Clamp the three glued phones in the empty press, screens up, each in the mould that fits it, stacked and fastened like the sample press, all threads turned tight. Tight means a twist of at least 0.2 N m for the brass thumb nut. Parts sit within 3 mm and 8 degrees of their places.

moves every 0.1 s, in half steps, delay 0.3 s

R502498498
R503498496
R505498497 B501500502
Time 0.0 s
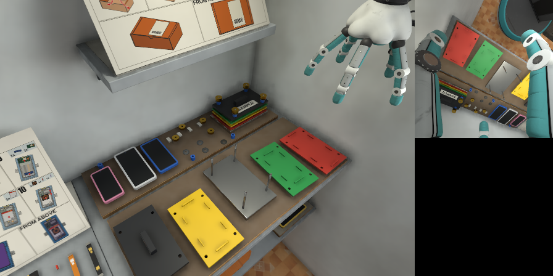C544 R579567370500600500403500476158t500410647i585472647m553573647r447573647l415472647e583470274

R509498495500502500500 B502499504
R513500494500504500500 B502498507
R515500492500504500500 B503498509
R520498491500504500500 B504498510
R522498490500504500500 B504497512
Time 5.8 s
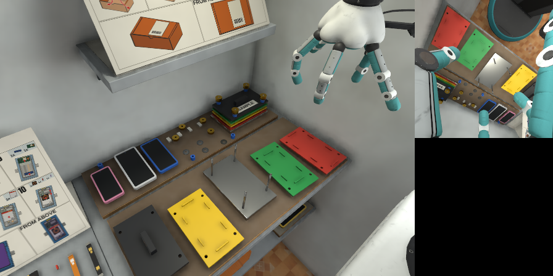C544 R561565361500600500405501469101t500436647i613463629m533545647r467545647l387463629e584468268

R469496486500496500500t500509500
R469496486499496502500t500505500
R471496487499496502500t500501500
R470496488502496501500t500507498i499501501m496494498r504494498l501501501
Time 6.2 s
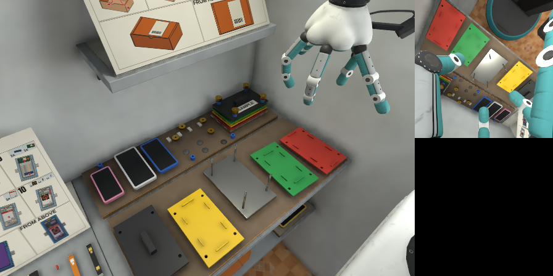C544 R554565358501600500406501466087t500446647i613463629m530541647r470541647l387463629e586468268

R468496487502496501500t500502500i500500499m500499500r500499500l500500499
R469496486499496502500i500500499l500500499
R471496487499496502500
R471496487500496500500
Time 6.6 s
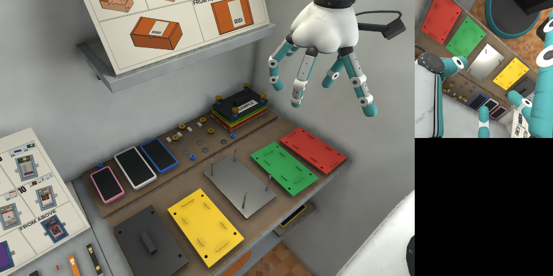C544 R547564355500600501407501464077t500452646i612464630m527537646r473537646l388464630e587468267

R471496487500496500500i500500501m500501500r500501500l500500501
R471496487
R471496487499496502500i500500501l500500501
R472496485
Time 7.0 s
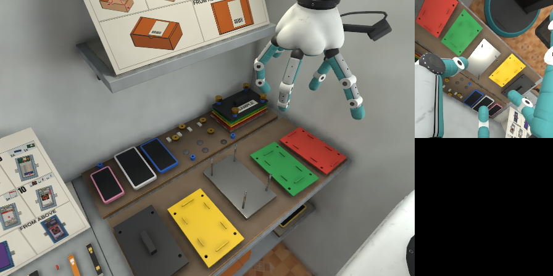C544 R540563352501600501408501461082t500451647i612464629m529539647r471539647l388464629e587468268

R472496485500496500500
R471496487500496500500i501500499l499500499
R472496488499496502500
R472496488499496502500
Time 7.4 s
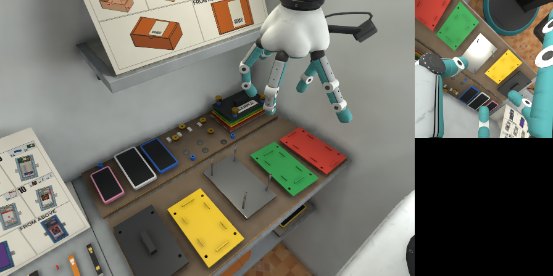C544 R533563349500600501409501458082t500451647i612464630m529540647r471540647l388464630e588468269

R472496488i502499498l498499498
R472496488500496500500
R471496487
R471496487499496502500i500500499l500500499
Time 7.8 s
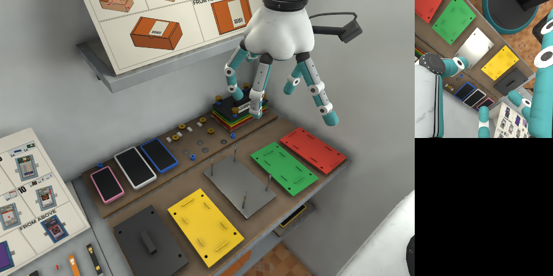C544 R526562346500600501410500456082t500451647i612464630m529540647r471540647l388464630e587468270

R471496487499496502500
R473496486500496500500
R473496486500496500500
R471494487i500500501l500500501
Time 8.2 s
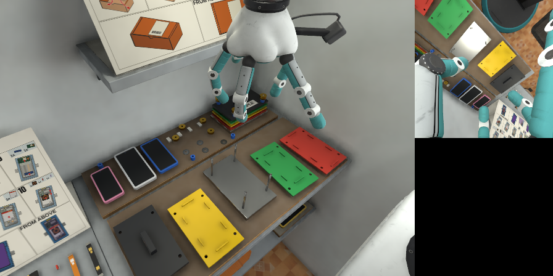C544 R519561343500600500412500453082t500451647i612464630m529540647r471540647l388464630e586468272

R470494488499496502500
R471496487i500500501l500500501
R470496484500496500500
R469496486500496500500
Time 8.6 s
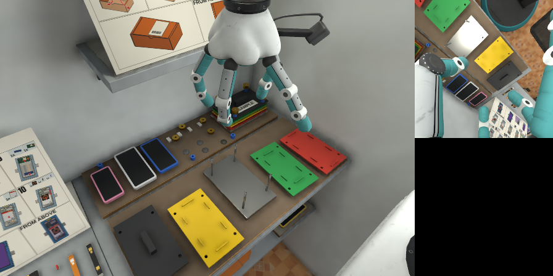C544 R513560340500600501413501451082t500451647i613463629m529540647r471540647l387463629e585468274

R471496487499496502500i501500499l499500499
R471496487499496502500
R471494487500496500500
R472494485500496500500l498499498
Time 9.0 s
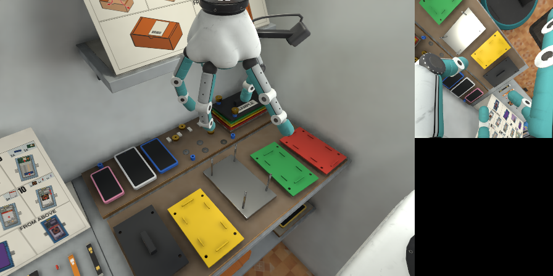C544 R505560337500600500414501448082t500451647i611464630m529540647r471540647l389464630e582468277

R472496485499496502500i502499498
R472496488499496502500
R482496491
hold
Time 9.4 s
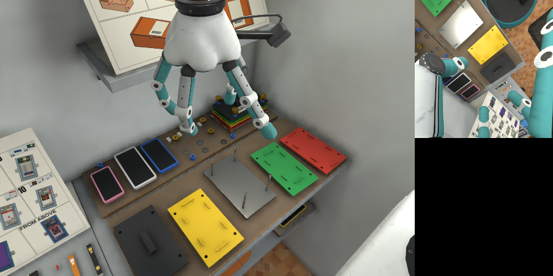C544 R499559334501600500416501446082t500451647i611464631m529540647r471540647l388464630e580468278

hold
hold
hold
hold
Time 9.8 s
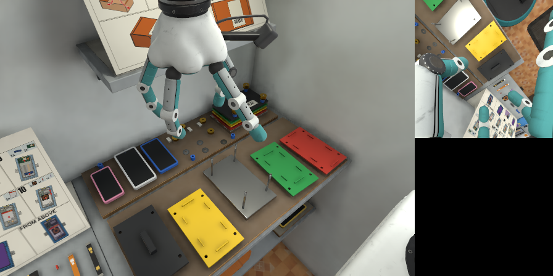C544 R495559332500600500416500445082t500451647i613463629m529540647r471540647l387463629e578468279

R504498500
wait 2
R491496495500498500500
R477496488500496500500
R471496487500496500500
R471496487500496500500
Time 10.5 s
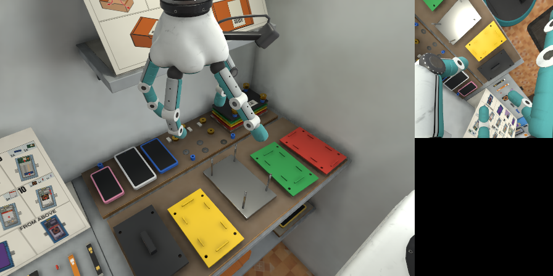C544 R496559332500600500416500445082t500451647i613463629m529540647r471540647l387463629e578468279

R472496488
R472496488500496500500
R472494485
R473494486499496502500
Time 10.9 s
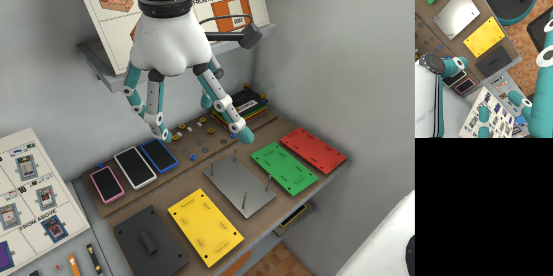C544 R489558329501600500418501442082t500451647i613463629m529540647r471540647l387463629e574468281

R484496492
R497498498
hold
hold
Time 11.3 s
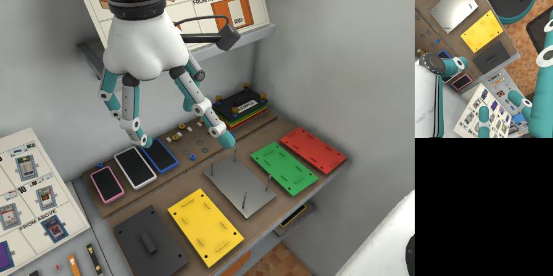C544 R483557327501600500420501440082t500451647i613463629m529540647r471540647l387463629e571469282

R503500499
R503506499e500508500
R503516499e500518500
R504526500e500528500
R504532500e500536500
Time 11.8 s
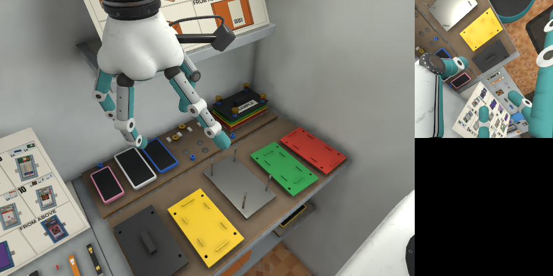C544 R482557326500600500420500440082t500451647i613463629m529540647r471540647l387463629e570469282

R504540500e500542500
R503548499e497544501
R503552499e496542502
R503542499e497540501
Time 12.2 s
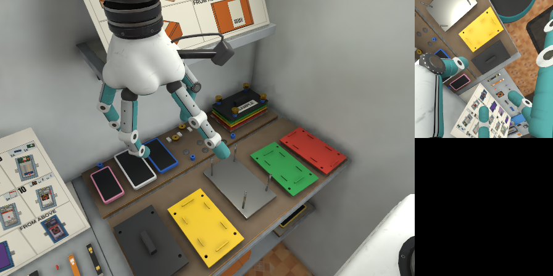C544 R482564326500600500420500440082t500451647i613463629m529540647r471540647l387463629e570477282

R503536499e500540500
R503538499e500542500
R504540500e500542500
R504540500e500542500
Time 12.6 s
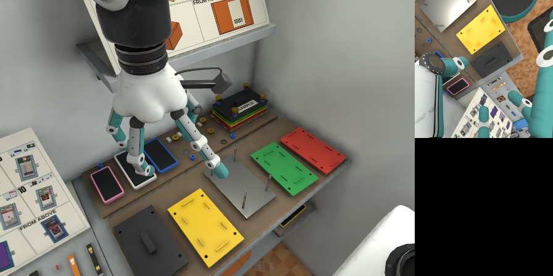C544 R482574326500600500420500440082t500451647i613463629m529540647r471540647l387463629e570484283

R503538499e500542500
R503540499e498542499
R502538501e500542500
R502540501e500542500
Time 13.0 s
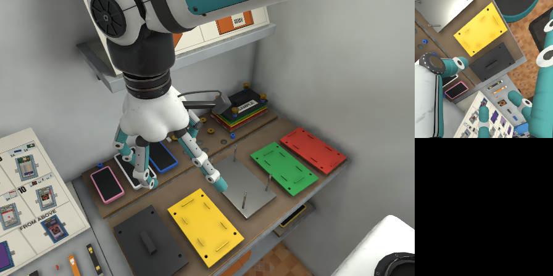C544 R482584326500600500420500440082t500451647i613463629m529540647r471540647l387463629e570495282

R503542499e500542500
R503540499e500542500
R504540500e500542500
R504540500e500542500
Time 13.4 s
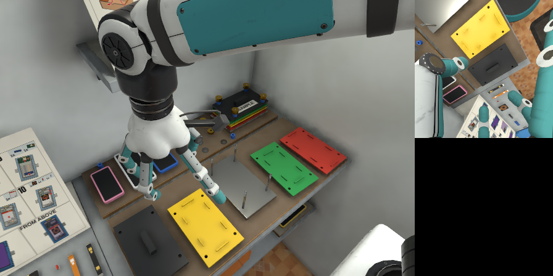C544 R482593326500600500420500440082t500451647i613463629m529540647r471540647l387463629e570504283

R503540499e500542500
R503540499e500542500
R503540499e499542502
R502538501e500542500
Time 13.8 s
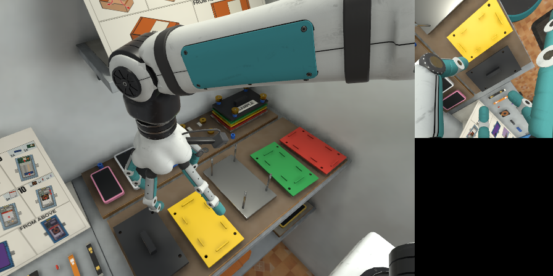C544 R482601326500600500420500440082t500451647i613463629m529540647r471540647l387463629e570511282

R502540501e500542500
R503540499e500542500
R503540499e500542500
R503538499e500542500
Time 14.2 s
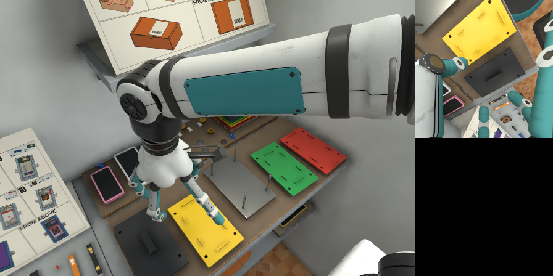C544 R482610326500600500420500440082t500451647i613463629m529540647r471540647l387463629e570520282

R503532499e501542498
R503522499e503536499
R503512499e501520498
hold
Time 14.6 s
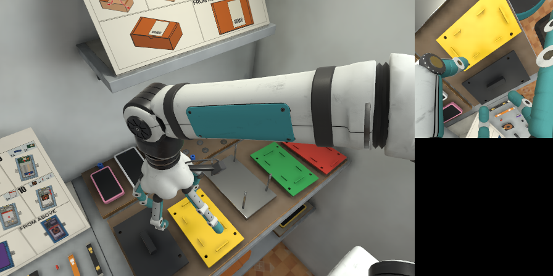C544 R482620326500600500420500440082t500451647i613463629m529540647r471540647l387463629e570532282

hold
R494508513t500499500m501501500r499501500
R485516524502500501500t500497500m502503500r498503500
R482516526
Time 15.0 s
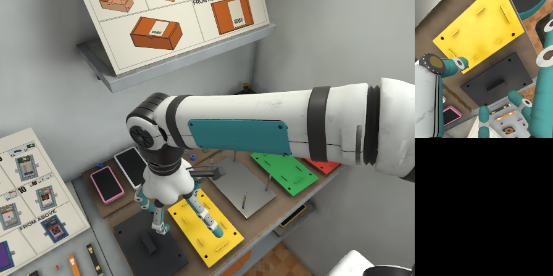C544 R482622326500600500420500440082t500451647i613463629m529540647r471540647l387463629e570534282

R483514524
R477520533502500501500
R468528544503500502500
R455538557503500502500
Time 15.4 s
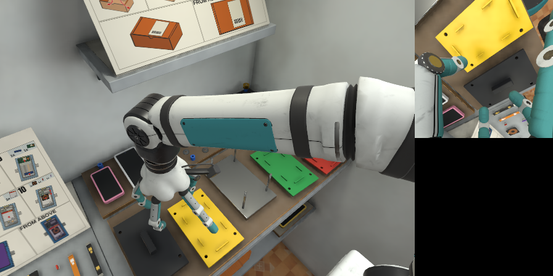C544 R478625331500600500420500440087t500448647i613463629m530542647r470542647l387463629e565535285

R445546570506500501500
R442550575
R442548575506498501500
R444542571
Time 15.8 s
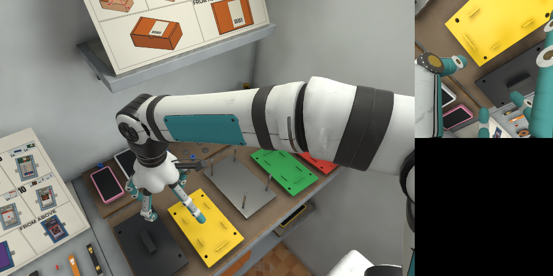C544 R471631339499600502420501440088t500448647i613463629m531542647r469542647l387463629e557538291

R448534565505500503500
R462524550
R474514535503500502500
R476508532
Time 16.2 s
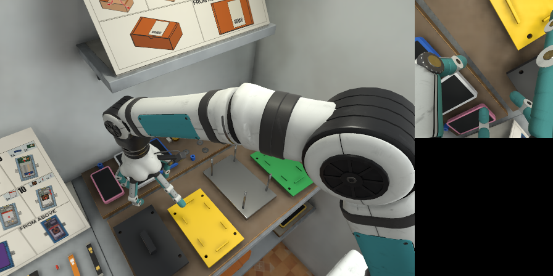C544 R458642356500600505420503440088t500448647i613463629m531542647r469542647l387463629e541547302

R474508535501500503500
R476508535498500503500
R482504529498500503500
R492500516498500503500
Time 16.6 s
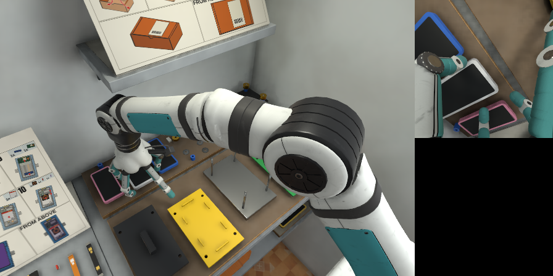C544 R451646365499600507420503440088t500448647i613463629m531542647r469542647l387463629e534555308

hold
R503498499
hold
hold
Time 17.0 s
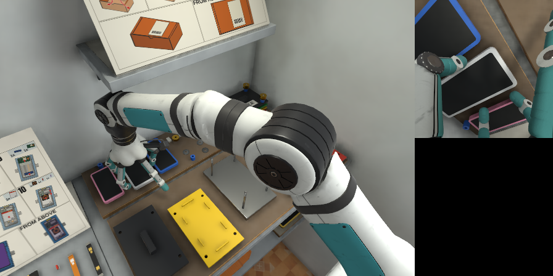C544 R446648371497600505420501440088t500448647i613463629m531542647r469542647l387463629e530560312

hold
R499504506
R494510510t500499500m501501500r499501500
R495510509
R501504503
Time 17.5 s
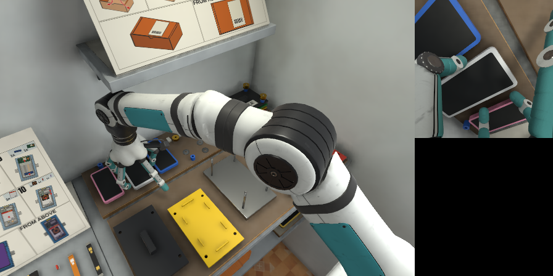C544 R446648371497600505420500440088t500448647i613463629m531542647r469542647l387463629e530560312

R504504500t500499500
R504506500t500498500
R504508500
R504510500t500501500m499498500r501498500
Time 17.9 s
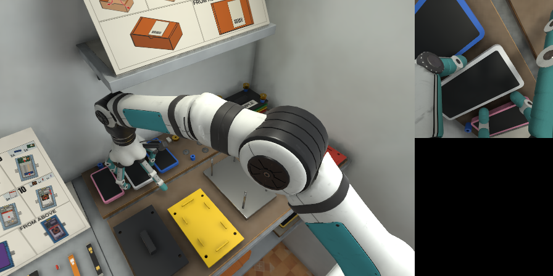C544 R445650373497600505420500440090t500447647i613463629m531543647r469543647l387463629e529562313

Rt500505500m497496500r503496500
Rt500501500
Rt500499500m497496500r503496500
R504500500r501499500
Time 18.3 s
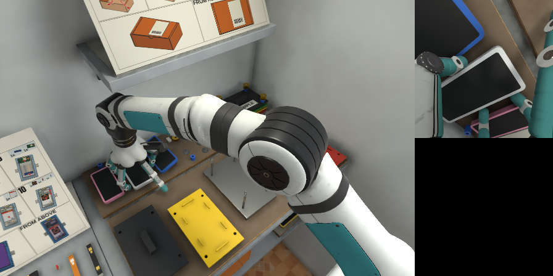C544 R445651373497600505420501440087t500450647i613463629m531543647r470542647l387463629e528562313

Rm497496500
Rm497496500
Rm497496500
Rm497495500
hold
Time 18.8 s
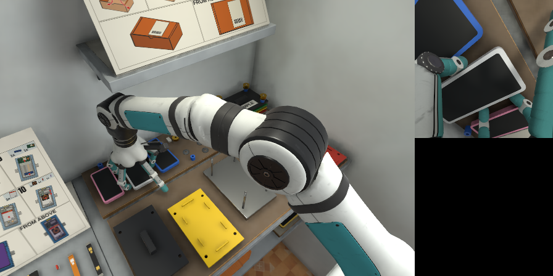C544 R445651373496600504420500440084t500449647i613463629m529540647r471540647l387463629e529562314

hold
Rm497495499
Rt500507499i499500501m496495499r504495499l501501501
Rt500514497i496501504m493490497r507490497l504501504
Rt500519495i493502506m490486495r510486495l507502506
Ri493503506m490485496r509486496
Rt500518495i494502505m490485496r509485496l506502505
Ri494502505m491485496l506502505
Ri494502505r508486496l506502505
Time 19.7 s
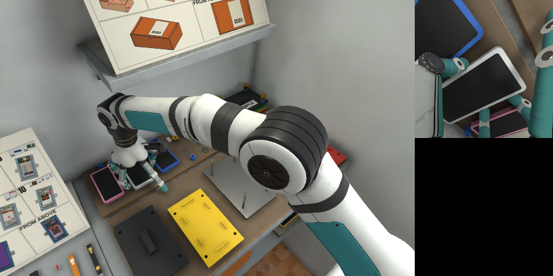C544 R445652373497600505420500440078t500452646i607465634m527538646r474538646l393465634e529562314

R503496499i494502504l506502504
R508488495i497501502l503501502
R518476490502500501500
R539468482508500502500t500519495i497501502m492485496r507486496l503501502
